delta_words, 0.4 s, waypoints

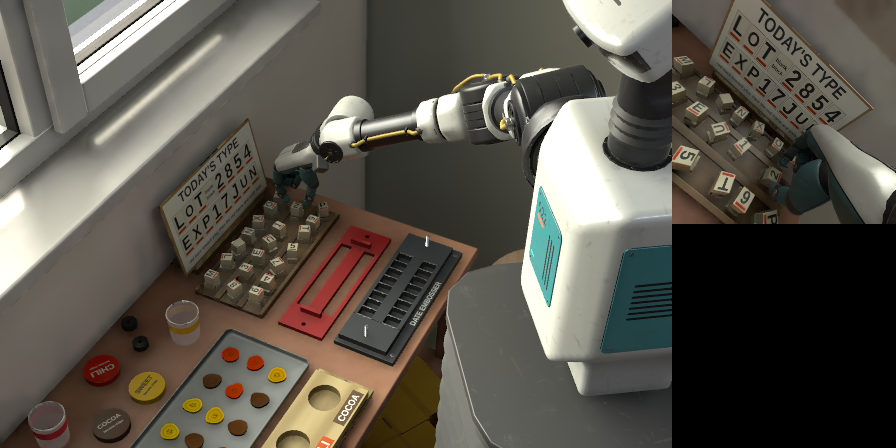R -90 1222 1435, 0 100 0, -94 0 34, 13, tips 15 27 124, 15 67 126, 6 44 75, -10 40 66, -22 39 59. Base. Camera 1275, -1 67 74, 100 1 0

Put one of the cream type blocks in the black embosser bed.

R left 1 down 20 near 1 tipaway 0i499500500m500500499r500500499l500500500 B500500500
